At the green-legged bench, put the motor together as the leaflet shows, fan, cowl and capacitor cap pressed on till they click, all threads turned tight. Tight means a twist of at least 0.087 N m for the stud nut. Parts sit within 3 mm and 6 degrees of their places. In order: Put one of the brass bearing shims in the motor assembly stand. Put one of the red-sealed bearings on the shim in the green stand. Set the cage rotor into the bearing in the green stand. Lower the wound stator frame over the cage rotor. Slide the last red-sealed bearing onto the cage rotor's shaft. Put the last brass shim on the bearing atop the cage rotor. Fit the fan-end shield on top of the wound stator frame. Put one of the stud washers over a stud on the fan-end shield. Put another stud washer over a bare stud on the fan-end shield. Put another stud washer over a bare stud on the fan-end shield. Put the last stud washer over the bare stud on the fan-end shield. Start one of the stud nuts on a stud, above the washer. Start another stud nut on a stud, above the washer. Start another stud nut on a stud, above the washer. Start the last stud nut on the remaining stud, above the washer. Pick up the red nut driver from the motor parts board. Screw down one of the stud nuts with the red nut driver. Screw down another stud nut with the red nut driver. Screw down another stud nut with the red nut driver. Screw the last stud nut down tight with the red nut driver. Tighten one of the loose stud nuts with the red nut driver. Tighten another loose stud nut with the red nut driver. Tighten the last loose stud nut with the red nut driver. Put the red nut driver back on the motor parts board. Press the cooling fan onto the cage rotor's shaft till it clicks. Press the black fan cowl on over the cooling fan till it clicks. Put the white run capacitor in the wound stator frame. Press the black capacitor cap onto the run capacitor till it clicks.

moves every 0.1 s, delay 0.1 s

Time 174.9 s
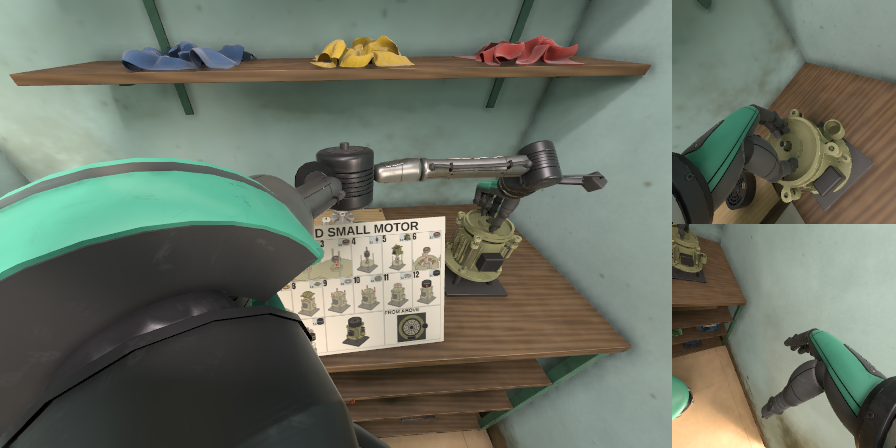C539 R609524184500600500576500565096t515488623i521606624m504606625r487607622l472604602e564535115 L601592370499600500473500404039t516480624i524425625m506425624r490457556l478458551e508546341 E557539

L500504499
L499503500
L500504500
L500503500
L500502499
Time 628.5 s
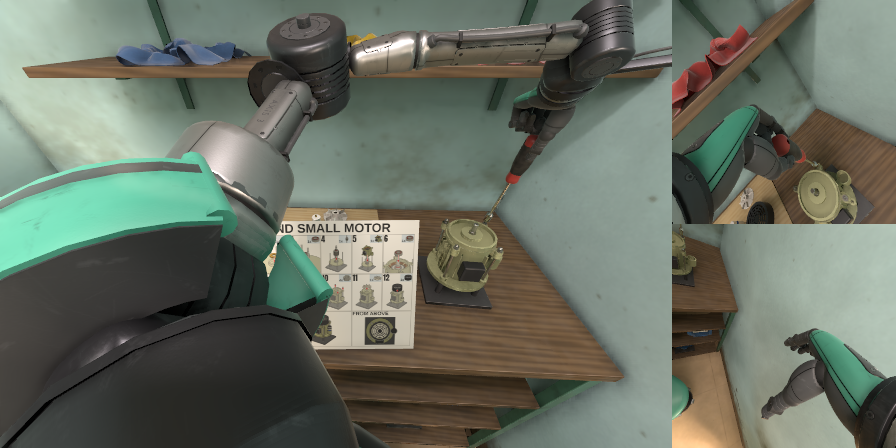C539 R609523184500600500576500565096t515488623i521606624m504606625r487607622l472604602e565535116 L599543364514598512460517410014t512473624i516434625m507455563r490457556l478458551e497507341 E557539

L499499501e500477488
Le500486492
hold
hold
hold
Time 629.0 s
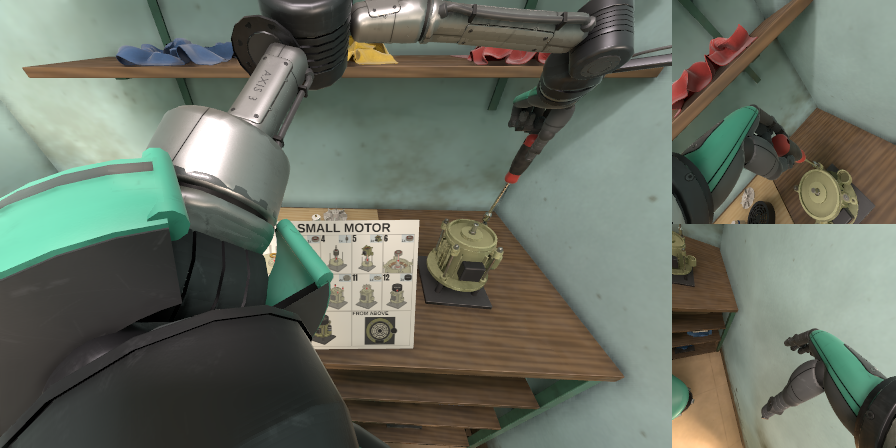C539 R609523184500600500576500565096t515488623i521606624m504606625r487607622l472604602e565535116 L599543364514598512460517410014t512473624i516434625m507455563r490457556l478458551e496497336 E557539

L499493500
L498487499500499500500
L493479495500498499500t508463484
L487475491500496499500
L479477488499492498500
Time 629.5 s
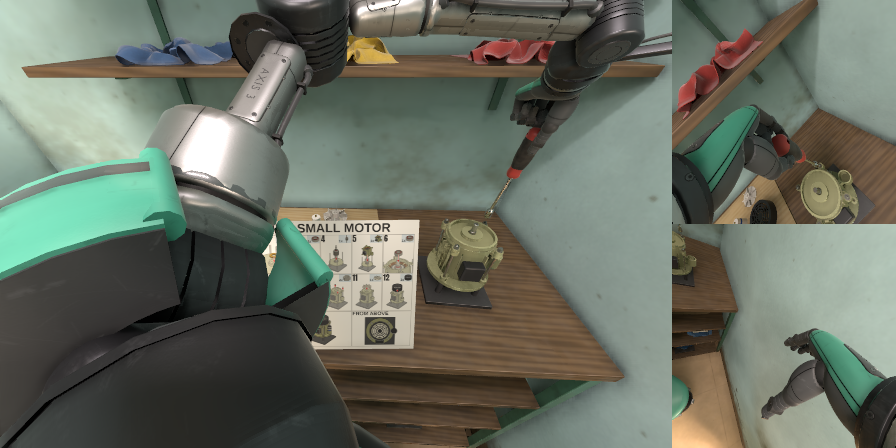C539 R609523184500600500576500565096t515488623i521606624m504606625r487607622l472604602e565535116 L598538363514598512461516409014t512473624i516434625m507455563r490457556l478458551e495496336 E557539

L475483486497488498500e486489497
L476489487497485497500e488490496
L479493488497485497500e492492496
L481497489497485497500e494495497
L482499489497485497500
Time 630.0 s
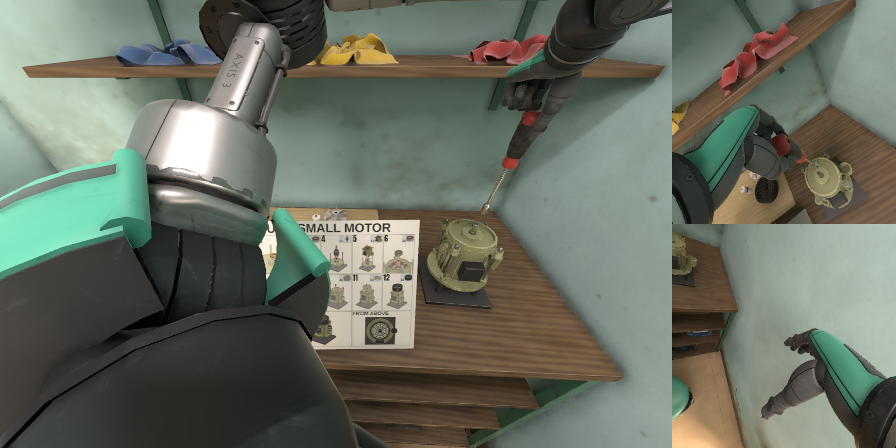C539 R609523184500600500576500565096t515488623i521606624m504606625r487607622l472604602e565535116 L589531358516598511478515404014t513473624i516434625m507455563r490457556l478458551e489492335 E557539

L483502490498485497500
L482505490498485497500
L482508490498485497500
L482509490498485496500
L483510490498485496500
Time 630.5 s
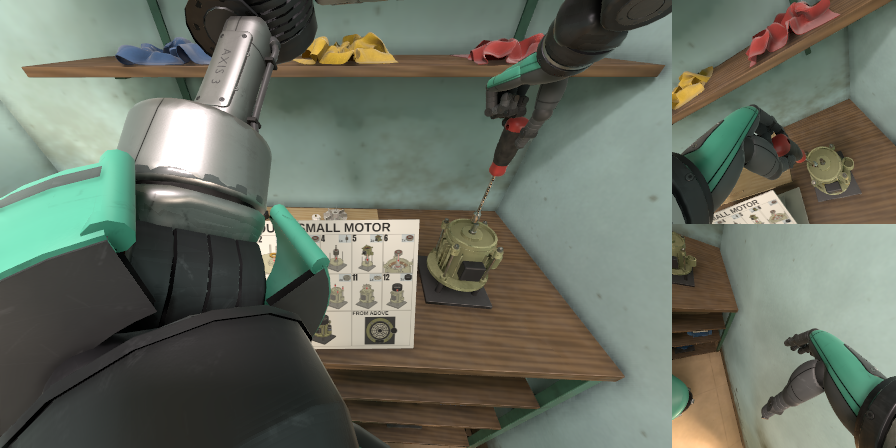C539 R609523184500600500576500565096t515488623i521606624m504606625r487607622l472604602e565535116 L579532352520597512507511401014t513473624i516434625m507455563r490457556l478458551e486491334 E557539

L483511489499485496500e497498499
L483512489499486496500e497498499
L483512490499487497500e497499500
L486512492499489497500
L490510494499492498500
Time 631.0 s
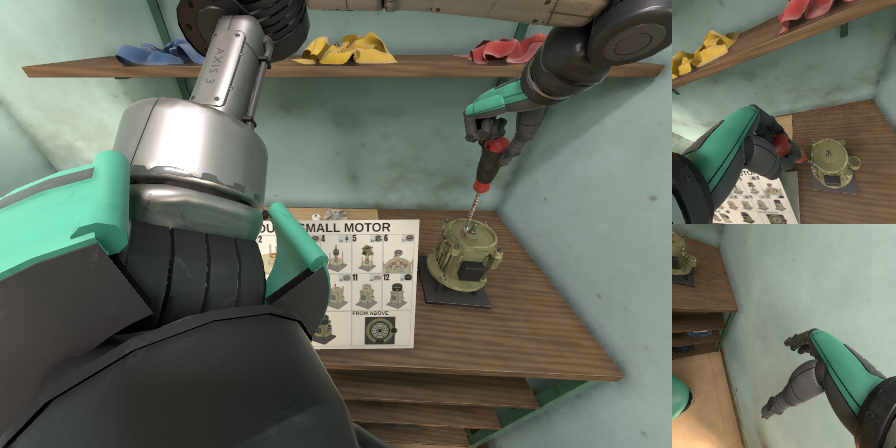C539 R609523184500600500576500565096t515488623i521606624m504606625r487607622l472604602e565535116 L570538347524596515533507406014t513473624i516434625m507455563r490457556l478458551e484490335 E557539

L494508496499494499500
L496505498
L498503499500499500500
hold
hold
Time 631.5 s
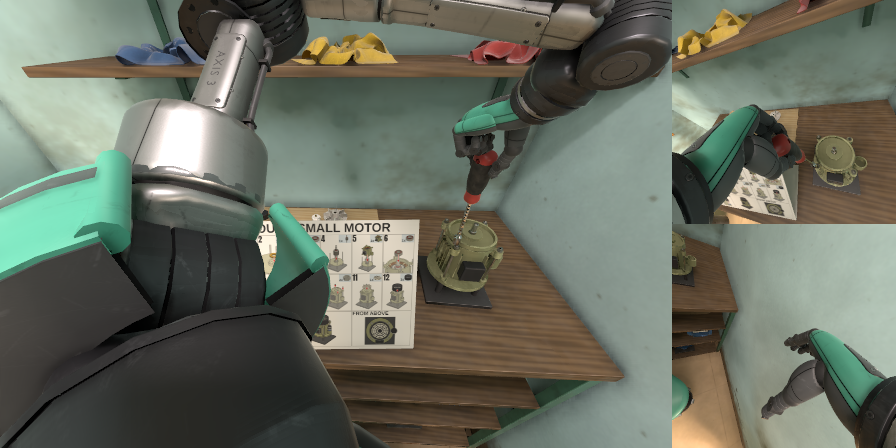C539 R609523184500600500576500565096t515488623i521606624m504606625r487607622l472604602e565535116 L567542345525595517541505409014t513473624i516434625m507455563r490457556l478458551e484491335 E557539

hold
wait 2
L500498498
L500497497
L499497497
hold
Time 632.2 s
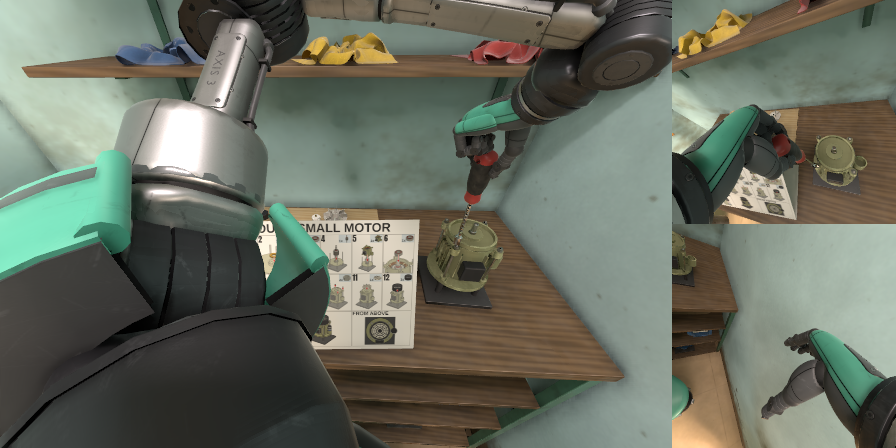C539 R609523184500600500576500565096t515488623i521606624m504606625r487607622l472604602e565535116 L567542344525595517541505409014t513473624i516434625m507455563r490457556l478458551e484491335 E557539

hold
hold
L500501502500500499500
L501502502
L501503503500500498500
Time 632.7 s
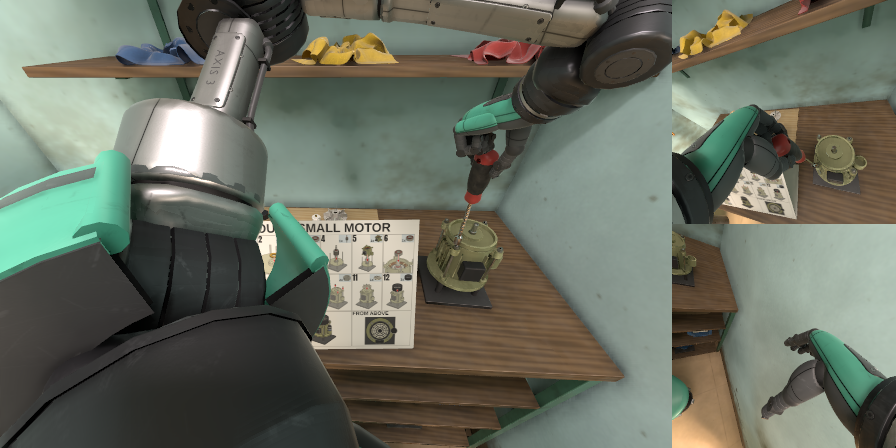C539 R609523184500600500576500565096t515488623i521606624m504606625r487607622l472604602e565535116 L567542344525595517541505409014t513473624i516434625m507455563r490457556l478458551e484491335 E557539

L501502502
L500502502
L500502500
hold
L500500500
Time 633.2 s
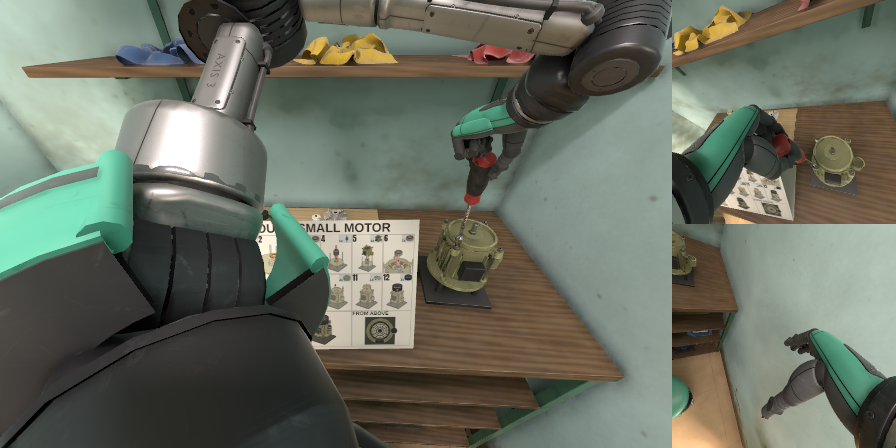C539 R609523184500600500576500565096t515488623i521606624m504606625r487607622l472604602e565535116 L567543345527595517541504409014t513473624i516434625m507455563r490457556l478458551e483492336 E557539

hold
hold
L499500500501501500500
L499503500501507500500
L499507500502515500500
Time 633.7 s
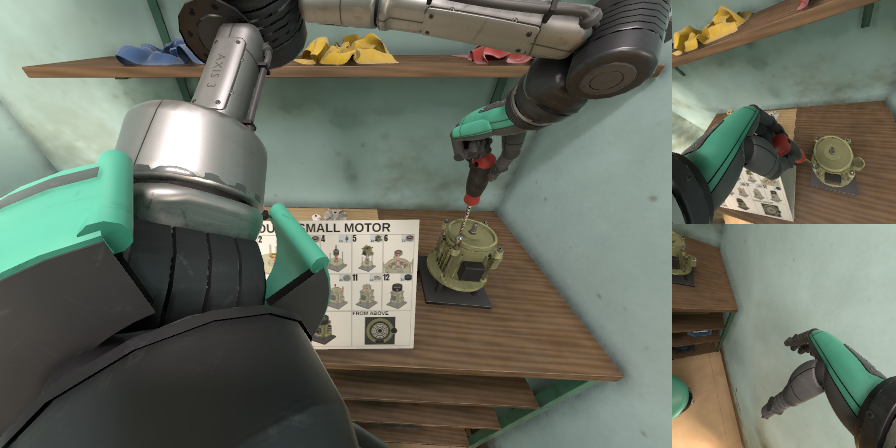C539 R609523184500600500576500565096t515488623i521606624m504606625r487607622l472604602e565535116 L567543345527595517541505409014t513473624i516434625m507455563r490457556l478458551e483492336 E557539

L498507500503519501500
L498504500503520502500
L500504501502520503500
L501503502502520502500
L502503502503520502500
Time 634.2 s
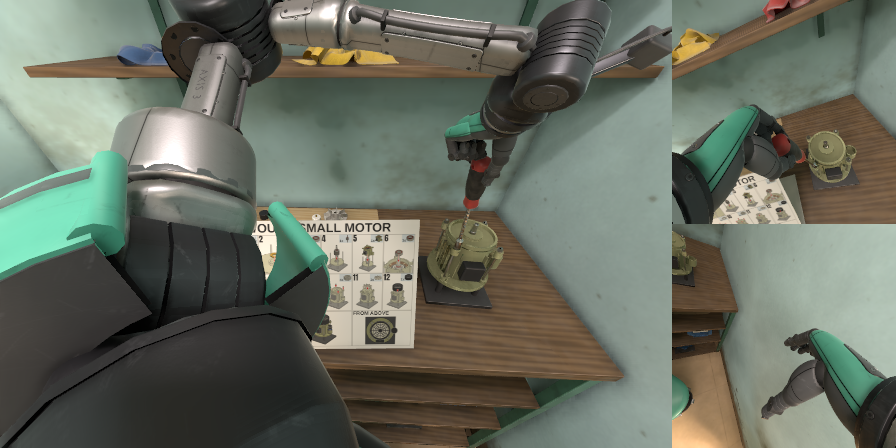C539 R609523184500600500576500565096t515488623i521606624m504606625r487607622l472604602e565535116 L567545345529595512508510401014t514473624i516434625m507455563r490457556l478458551e475497340 E557539

L502503502503520502500
L501503502502520503500
L500503502502520503500
L501503501502521502500
L501502501503521502500
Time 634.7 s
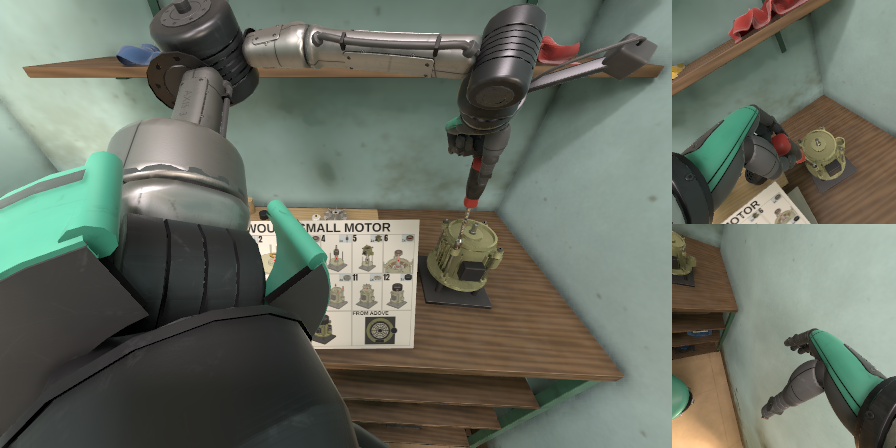C539 R609523184500600500576500565096t515488623i521606624m504606625r487607622l472604602e565535116 L567545346529596507477514404014t514473624i516434625m507455563r490457556l478458551e465504342 E557539

L501503501503520502500
L501503501502520502500
L501503501502520502500
L501503501502520502500
L501503501503520502500
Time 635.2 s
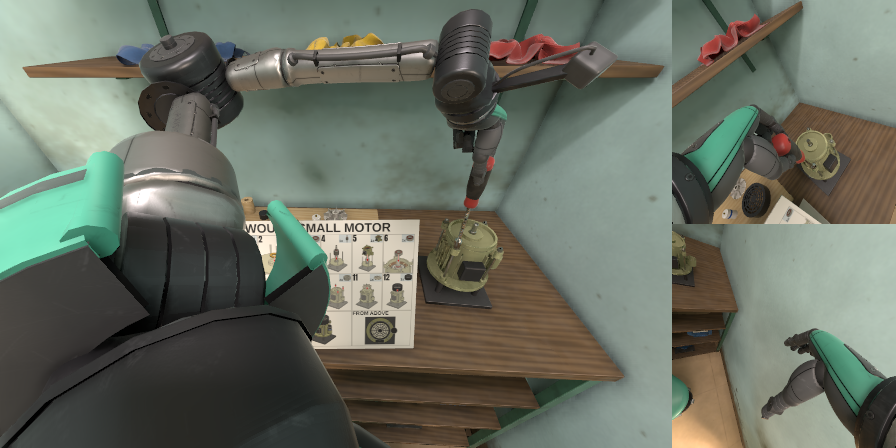C539 R609523184500600500576500565096t515488623i521606624m504606625r487607622l472604602e565535116 L568545346527596502441518421014t514473624i516434625m507455563r490457556l478458551e457512344 E557539

L501503501502520502500
L501503501502520502500t505463484
L501503502502521502500
L501503501503521503500
L501503501502520503500
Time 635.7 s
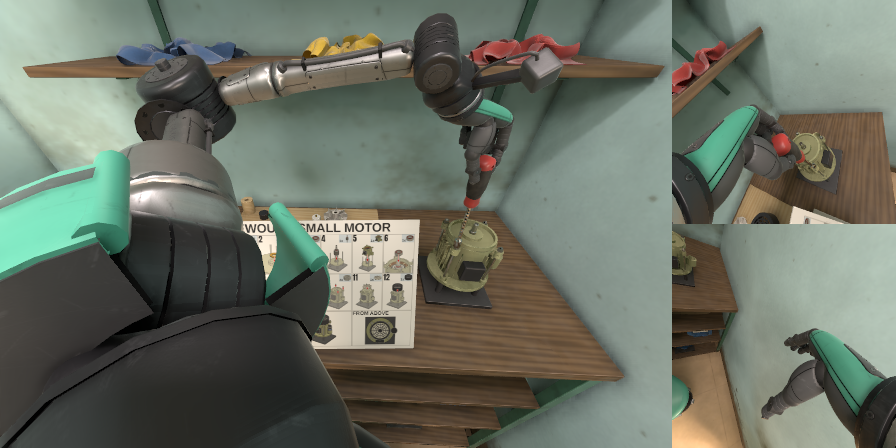C539 R609523184500600500576500565096t515488623i521606624m504606625r487607622l472604602e565535116 L568545346523597498417519447014t514473624i516434625m507455563r490457556l478458551e453518344 E557539

L502503501502520502500
L502503501502520502500
L501503501502520502500
L501503501502521503500
L501503501502521503500
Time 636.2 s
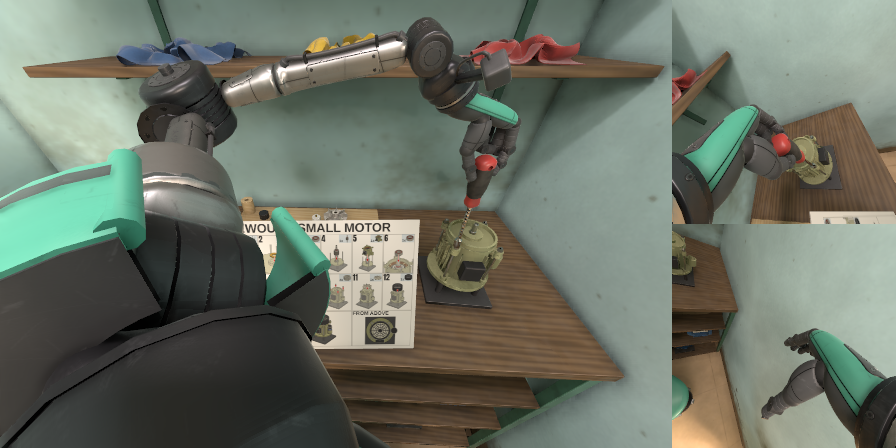C539 R609523184500600500576500565096t515488623i521606624m504606625r487607622l472604602e565535116 L568545346518598496404517480014t514473624i516434625m507455563r490457556l478458551e453520344 E557539

L501503501502520502500
L501503501502520502500
L501504500502520503500
L502503500502521503500
L502503500502521503500
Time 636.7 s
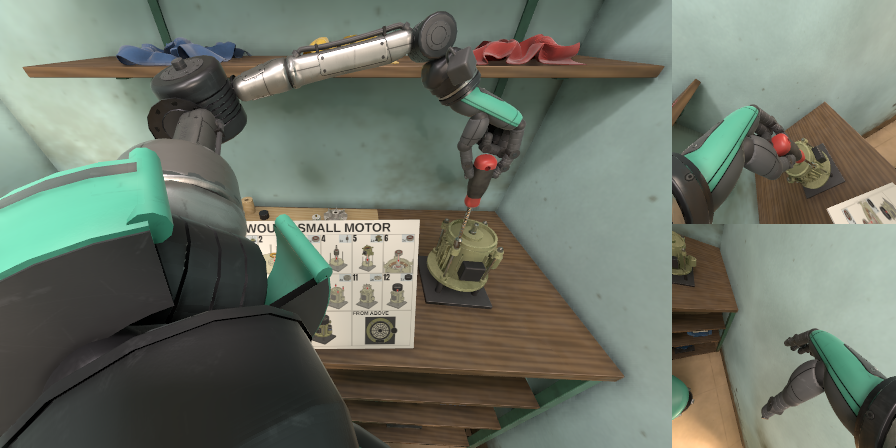C539 R609523184500600500576500565096t515488623i521606624m504606625r487607622l472604602e565535116 L568545346513599495402513515014t514473624i516434625m507455563r490457556l478458551e457518345 E557539

L501503501502520502500
L501503500502520502500
L501503500502520503500
L501503500502521503500
L501503500502521503500
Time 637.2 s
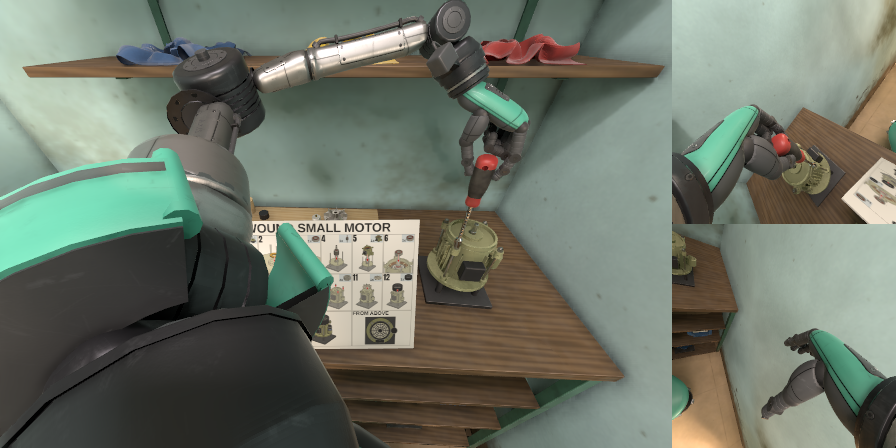C539 R609523184500600500576500565096t515488623i521606624m504606625r487607622l472604602e565535116 L568545346507600497413508548014t514473624i516434625m507455563r490457556l478458551e464516346 E557539

L501502500502520503500
L501503500503520503500
L501503500502521503500
L501502500502521503500
L501503500502520503500
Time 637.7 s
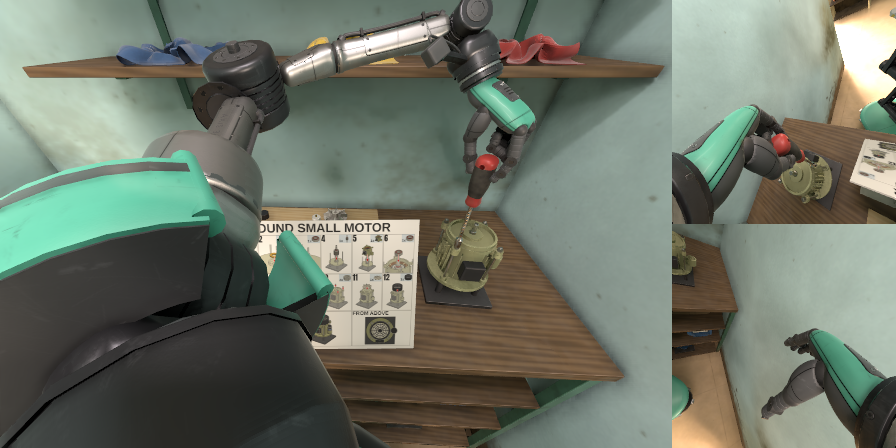C539 R609523184500600500576500565096t515488623i521606624m504606625r487607622l472604602e565535116 L568545346503600500435502576014t514473624i516434625m507455563r490457556l478458551e474514347 E557539

L501503500503520502500
L501502500503521503500
L501502500502521503500
L501503500502520503500
L500503500503520503500
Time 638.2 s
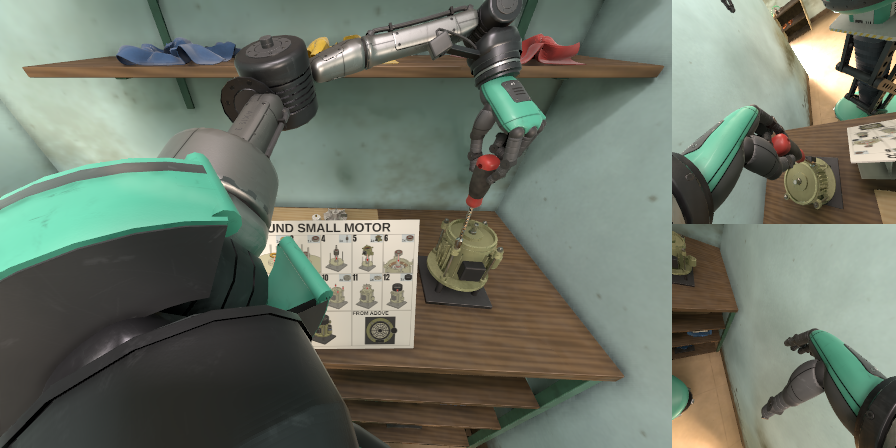C539 R609523184500600500576500565096t515488623i521606624m504606625r487607622l472604602e565535116 L568545345500600504466496594014t513473624i516434625m507455563r490457556l478458551e485513346 E557539

L500502500503520503500
L501502500503520503500
L501501500502519503500
L500501500502513502500
L500501500
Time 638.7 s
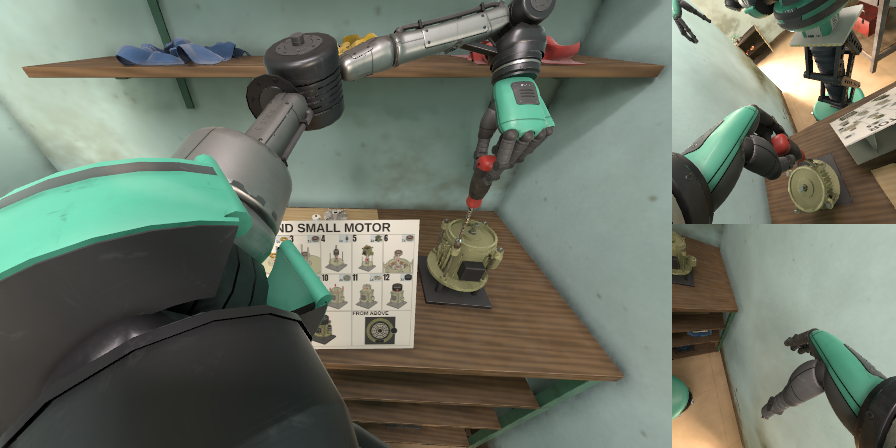C539 R609523184500600500576500565096t515488623i521606624m504606625r487607622l472604602e565535116 L568545345499600509498491600014t513473624i516434625m507455563r490457556l478458551e495512344 E557539

hold
hold
L499496500500498500500
L499493500499494500500
L500493500497480498500
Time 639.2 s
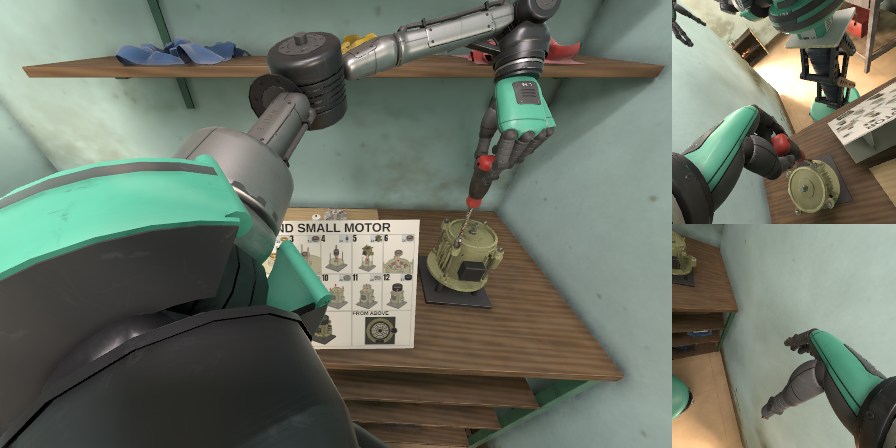C539 R609523184500600500576500565096t515488623i521606624m504606625r487607622l472604602e565535116 L568545345498599510500490600014t513473624i516433625m507455563r490457556l478458551e496512343 E557539

L499496500495465496500
L498498500494453495500e450506509
L497498501493446494500
L498499501493443493500
L498499500492443493500
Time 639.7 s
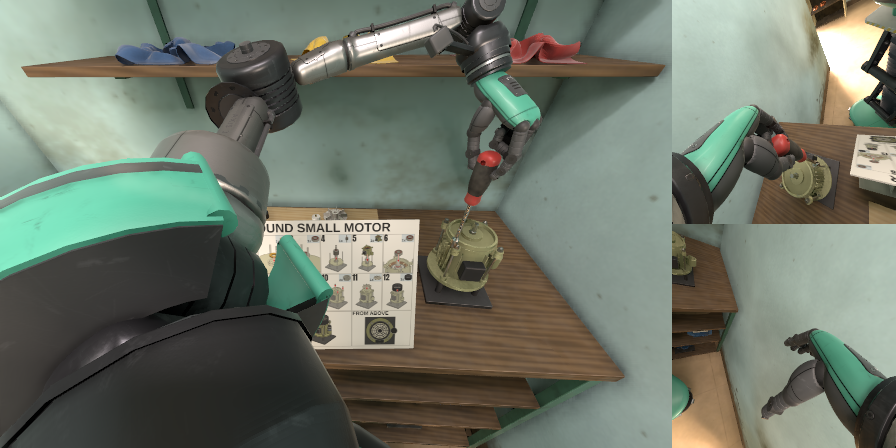C539 R609523184500600500576500565096t515488623i521606624m504606625r487607622l472604602e565535116 L568543345502600500434501575014t513473624i516434625m507455563r490457556l478458551e478514346 E557539

L499499499492444493500e449513496
L499499499493445493500
L499499499493446493500
L499499499493447493500
L499499499494448493500
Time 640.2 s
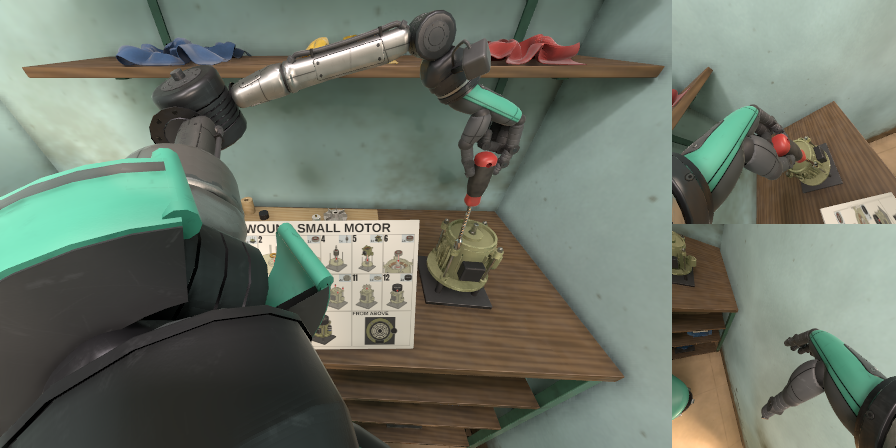C539 R609523184500600500576500565096t515488623i521606624m504606625r487607622l472604602e565535116 L567544346514599494401514497014t513473624i516434625m507455563r490457556l478458551e455521345 E557539

L499499499494448494500e502492499
L499499500494447494500
L499498500493445494500
L500499499493443494500e540468501
L500499499494443495500
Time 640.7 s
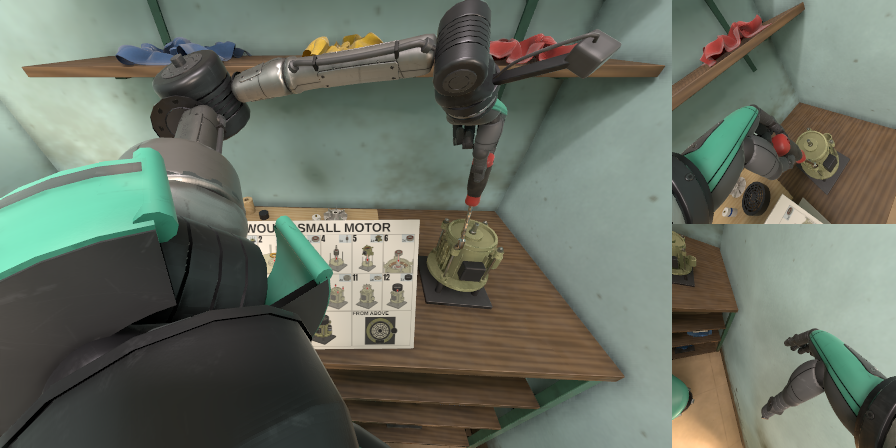C539 R609523184500600500576500565096t515488623i521606624m504606625r487607622l472604602e565535116 L567543345529596502453516413014t513473624i516434625m507455563r490457556l478458551e458517345 E557539

L500499499494443495500e556464493
L500499499493443495500
L500499499495454496500e546475487
L500499499498475499500
hold
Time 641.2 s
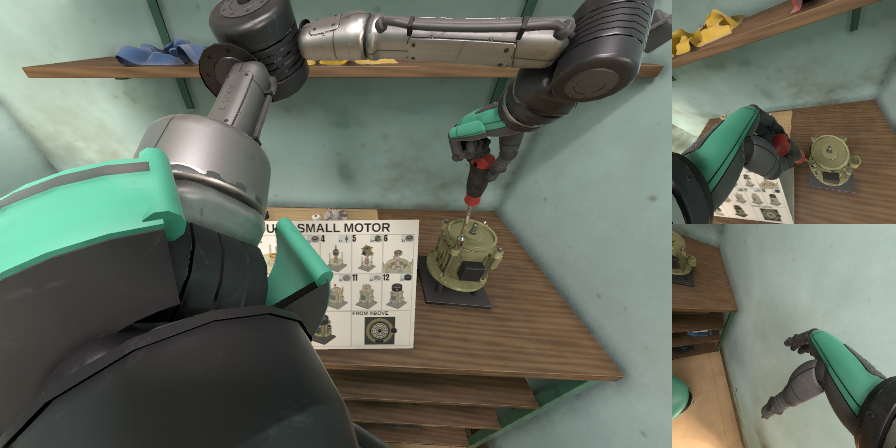C539 R609523184500600500576500565096t515488623i521606624m504606625r487607622l472604602e565535116 L567544345528594517539505408014t513473624i516433625m507455563r490457556l478458551e482502342 E557539

hold
hold
hold
L500502499500503500500
L501506499500509501500
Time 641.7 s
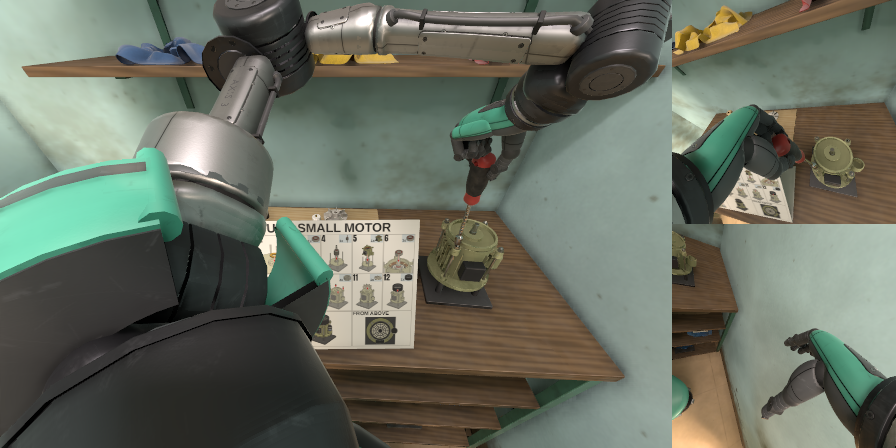C539 R609523184500600500576500565096t515488623i521606624m504606625r487607622l472604602e565535116 L567543345527594518542505409014t513473624i516433625m507455563r490457556l478458551e485500341 E557539

L500508500501513501500
L499506501501514501500
L498505500502514501500
L500505501502514502500
L502503502502515502500
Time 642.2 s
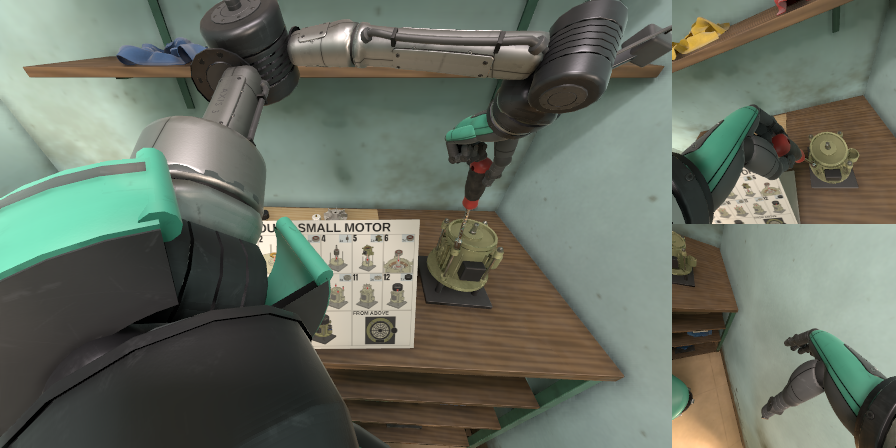C539 R609523184500600500576500565096t515488623i521606624m504606625r487607622l472604602e565535116 L567546345529595514520508402014t513473624i516434625m507455563r490457556l478458551e479504343 E557539

L502502502501515502500
L501503501501514502500
L501504501501514502500
L501504501502515501500
L501503501502515501500
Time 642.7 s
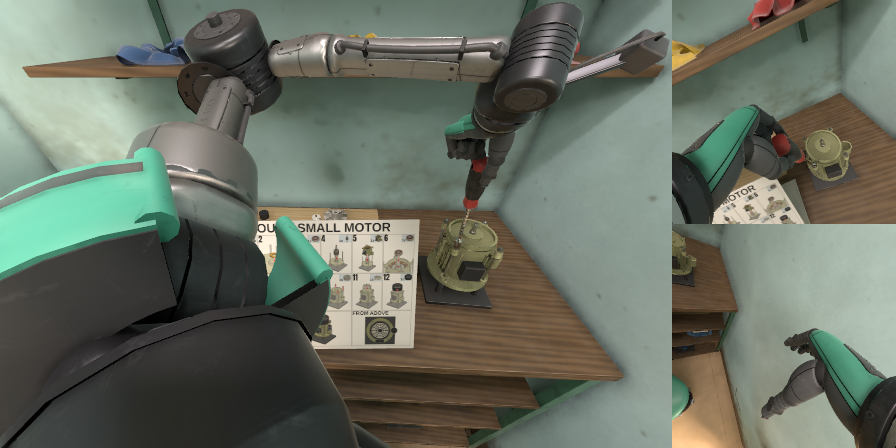C539 R609523184500600500576500565096t515488623i521606624m504606625r487607622l472604602e565535116 L567545345529595510495512401014t513473624i516433625m507455563r490457556l478458551e472507344 E557539

L501503502501514502500
L501503502501514502500
L501503501501515502500
L501504501502515502500
L501503501502515502500
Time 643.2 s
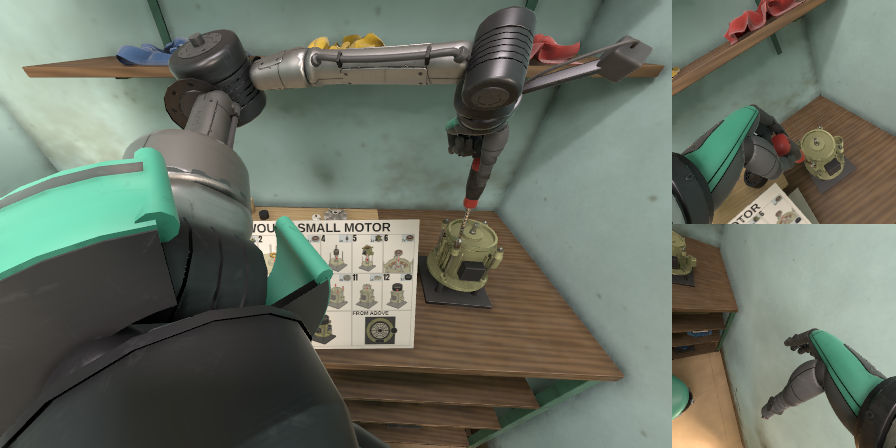C539 R609523184500600500576500565096t515488623i521606624m504606625r487607622l472604602e565535116 L567545345528596506470515406014t513473624i516434625m507455563r490457556l478458551e465512345 E557539

L501503500501514502500
L501503501501514501500
L501502501501514501500
L500502500501515501500
L500503500501515502500
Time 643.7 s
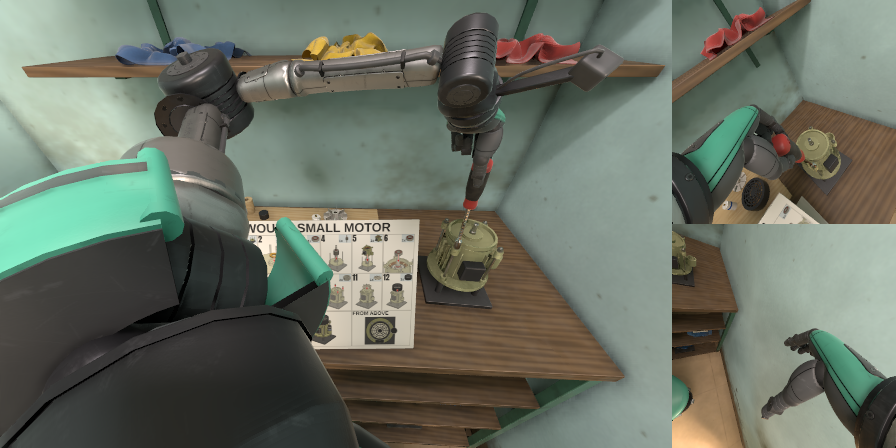C539 R609523184500600500576500565096t515488623i521606624m504606625r487607622l472604602e565535116 L567546346527596502447517417014t513473624i516433625m507455563r490457556l478458551e459517345 E557539

L501503500502515502500
L501503501502514502500
L501503501501514501500
L501503501501514502500
L501503501501515502500
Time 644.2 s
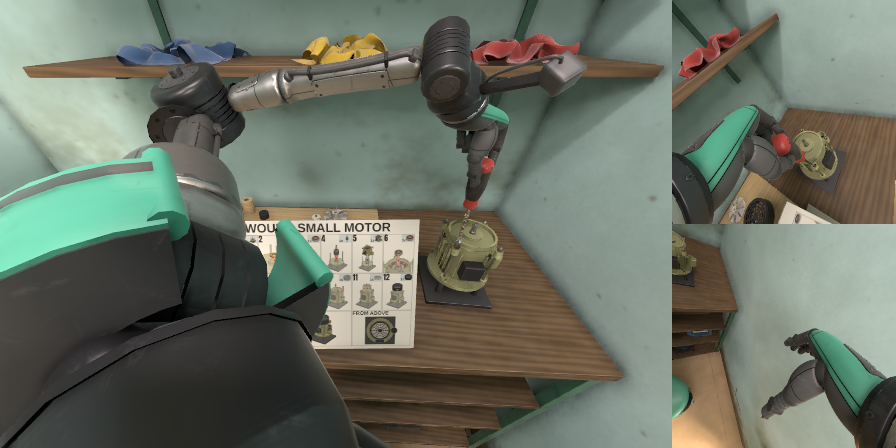C539 R609523184500600500576500565096t515488623i521606624m504606625r487607622l472604602e565535116 L568546346525597499428518433014t513473624i516433625m507455563r490457556l478458551e455520345 E557539

L501503501501515502500
L500503501501514502500
L500504501501514502500
L501504501501514502500
L501503501501514502500
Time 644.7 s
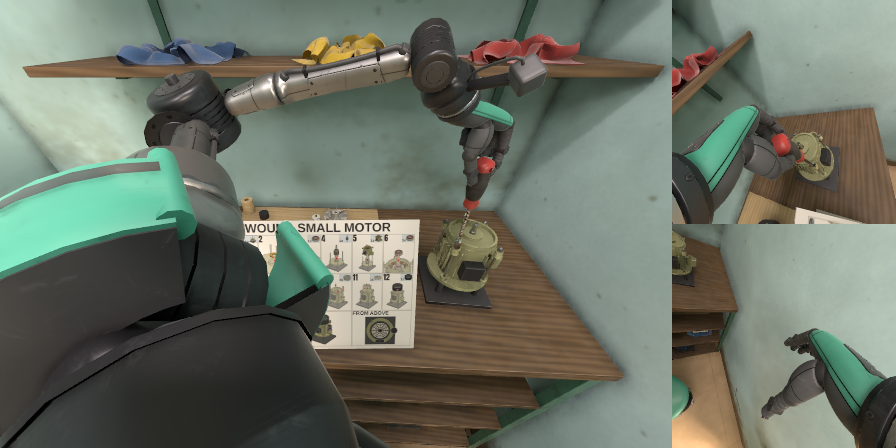C539 R609523184500600500576500565096t515488623i521606624m504606625r487607622l472604602e565535116 L568546346522598497414518452014t513473624i516434625m507455563r490457556l478458551e453523345 E557539

L501504501502515502500
L501504501501515502500
L501503501501514502500
L501503501501514502500
L501504501502515502500
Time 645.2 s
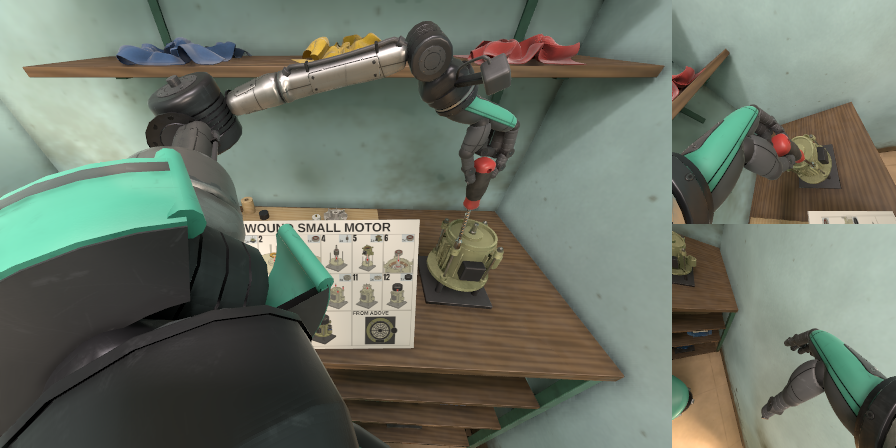C539 R609523184500600500576500565096t515488623i521606624m504606625r487607622l472604602e565535116 L568546346518598495404517478014t513473624i516434625m507455563r490457556l478458551e453523345 E557539

L501504501501515502500
L501503501501514502500
L501504500501514502500
L501504500502515502500
L501503501502515502500
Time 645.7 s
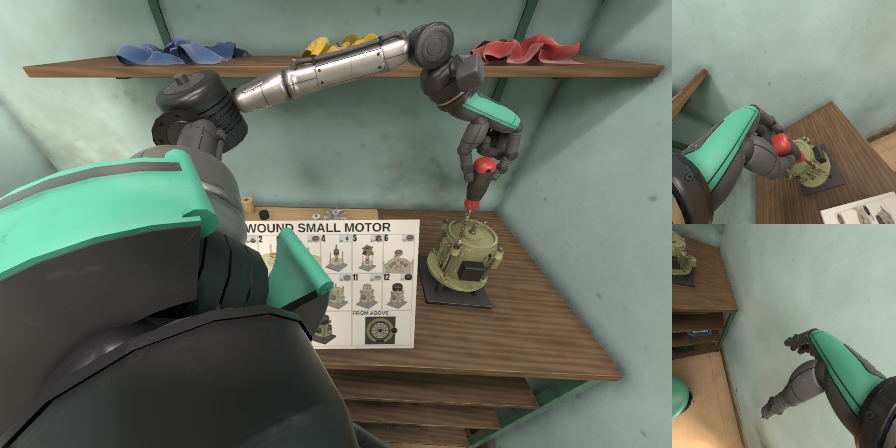C539 R609523184500600500576500565096t515488623i521606624m504606625r487607622l472604602e565535116 L568546346514599495401515503014t513473624i516434625m507455563r490457556l478458551e456523346 E557539

L501503501501515503500
L501503500501514503500
L501504500502514502500
L500503500502515502500
L500503501501515502500
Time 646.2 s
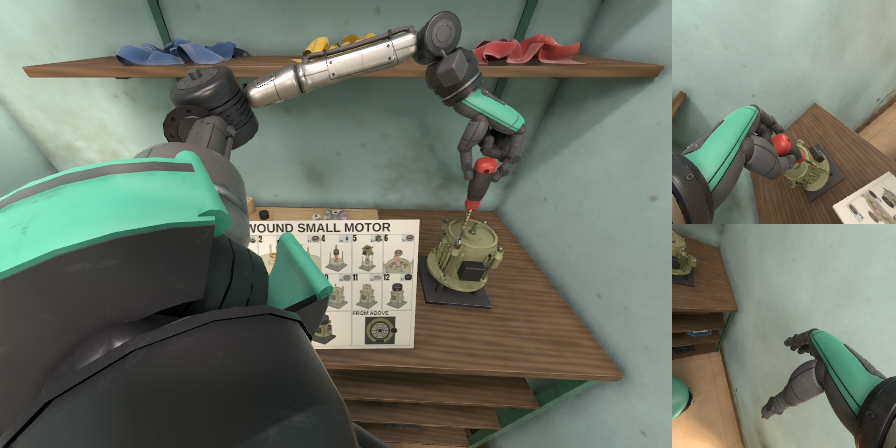C539 R609523184500600500576500565096t515488623i521606624m504606625r487607622l472604602e565535116 L568546346510599496405511528014t514473624i516434625m507455563r490457556l478458551e460521347 E557539

L501504501501515502500
L501504501502514502500
L501503500502514502500
L501503500502515503500
L501504501501515503500
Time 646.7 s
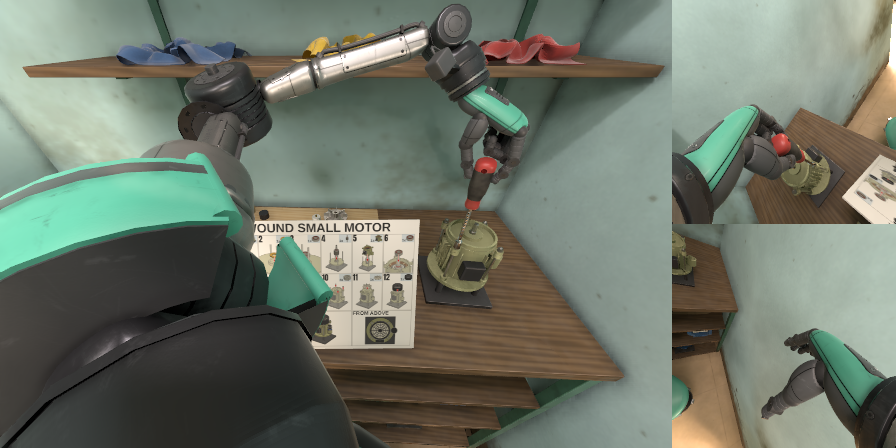C539 R609523184500600500576500565096t515488623i521606624m504606625r487607622l472604602e565535116 L568546346507600497414507551014t514473624i516434625m507455563r490457556l478458551e466520348 E557539

L501504501501515502500
L500503501502514502500
L500503501502514502500
L501503500502515503500
L501504500502515503500
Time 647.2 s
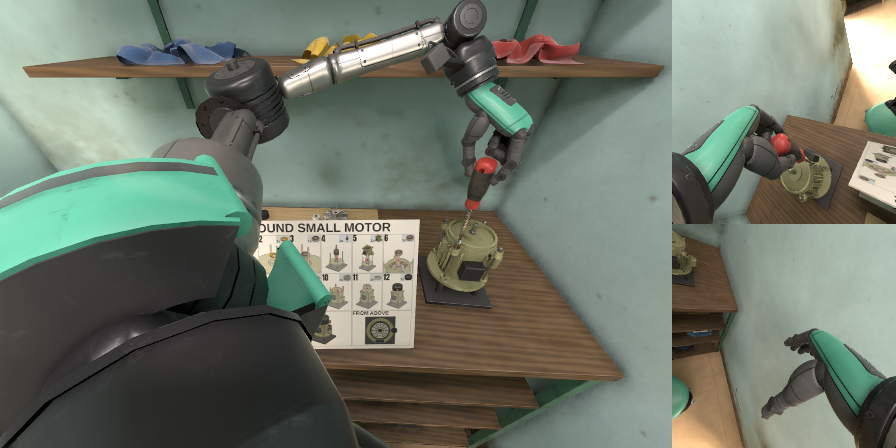C539 R609523184500600500576500565096t515488623i521606624m504606625r487607622l472604602e565535116 L568546346504600499429503571014t514473624i516434625m507455563r490457556l478458551e473519348 E557539

L501503500502515502500
L500503501502515502500t503463484
L500503501502515503500
L500503501502515503500
L501503500502514502500
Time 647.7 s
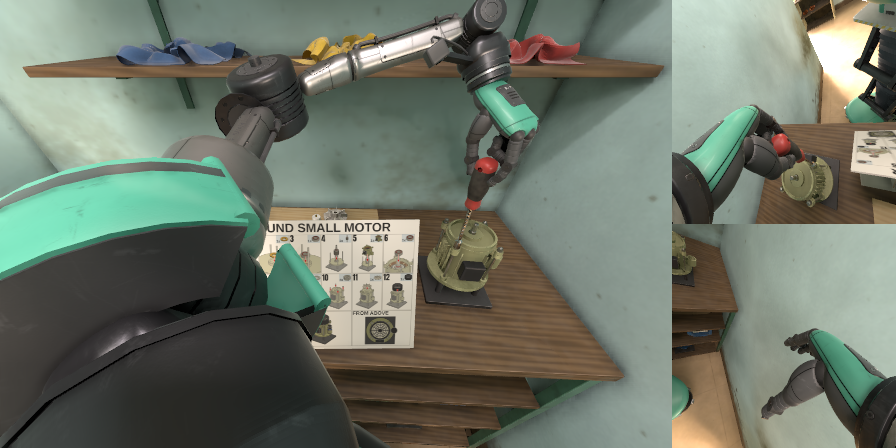C539 R609523184500600500576500565096t515488623i521606624m504606625r487607622l472604602e565535116 L568546345501600503450498587014t513473624i516434625m507455563r490457556l478458551e480518348 E557539

L501503500502514502500
L500503500502515503500
L500503501502515503500
L501503501502515502500
L501502500502514502500
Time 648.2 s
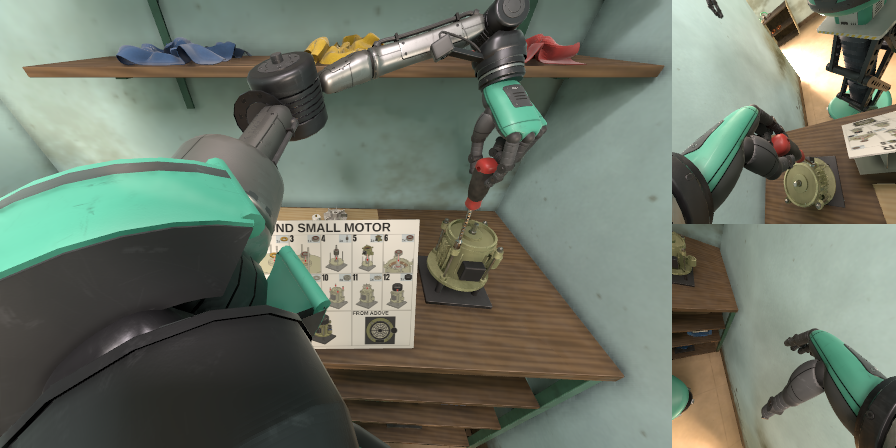C539 R609523184500600500576500565096t515488623i521606624m504606625r487607622l472604602e565535116 L568546345499600506471494595014t513473624i516434625m507455563r490457556l478458551e488517347 E557539

L500503500502514502500
L500503501502515503500
L500502501502515503500
L501502501502512502500
hold
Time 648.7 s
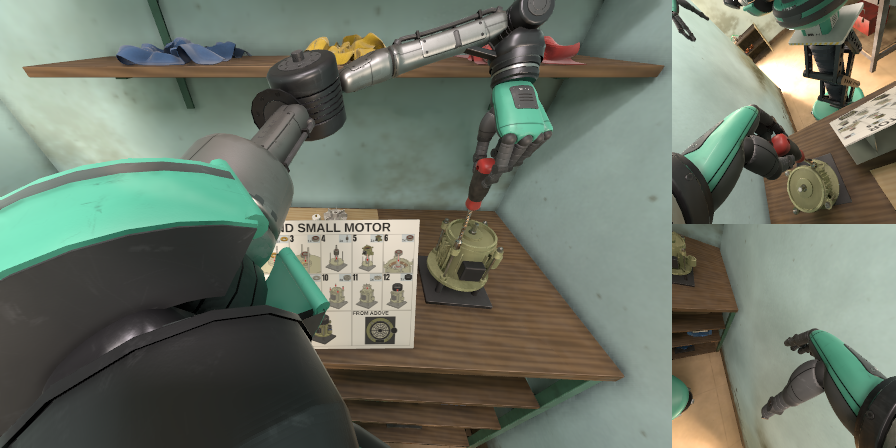C539 R609523184500600500576500565096t515488623i521606624m504606625r487607622l472604602e565535116 L568547345498600510498490599014t513473624i516433625m507455563r490457556l478458551e495517345 E557539

hold
hold
hold
hold
hold
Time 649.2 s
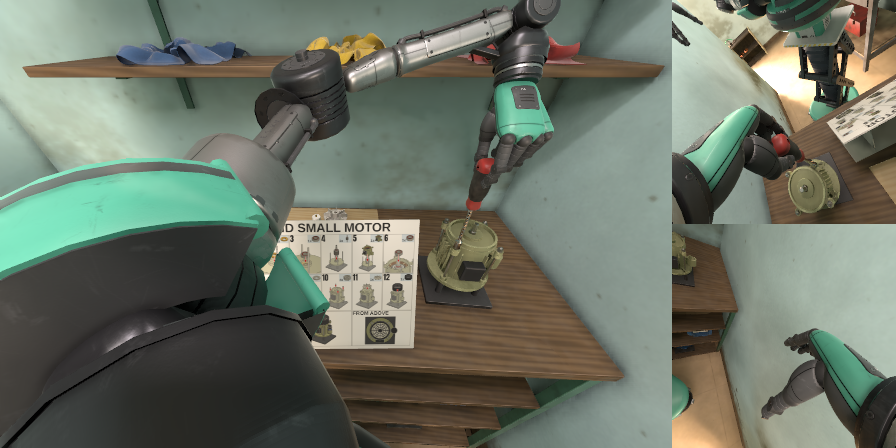C539 R609523184500600500576500565096t515488623i521606624m504606625r487607622l472604602e565535116 L568547345499599511501489599014t512473624i516434625m507455563r490457556l478458551e496517344 E557539

hold
L500502500
hold
hold
hold
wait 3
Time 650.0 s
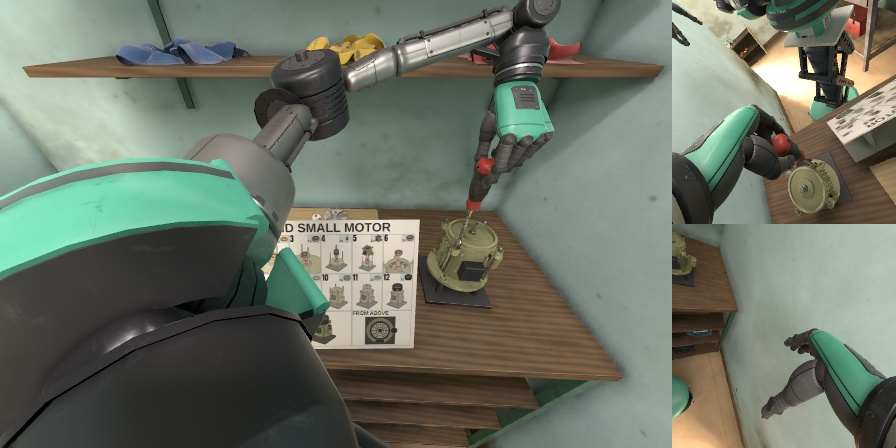C539 R609523184500600500576500565096t515488623i521606624m504606625r487607622l472604602e565535116 L568547345498599511501489599014t512473624i516434625m507455563r490457556l478458551e496517344 E557539

hold
hold
hold
Lt506463484
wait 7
L500494501499498500500
L500489501498494500500
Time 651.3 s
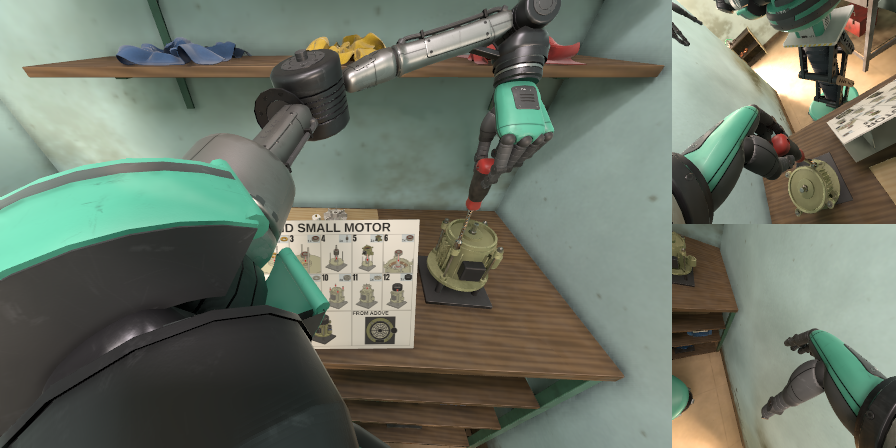C539 R609523184500600500576500565096t515488623i521606624m504606625r487607622l472604602e565535116 L568547345499599511501489599014t512473624i516434625m507455563r490457556l478458551e496517345 E557539

L499489500496480499500
L499494500495465497500
L498497501494451495500e450507510
L497498501493444493500
L497499501492441493500
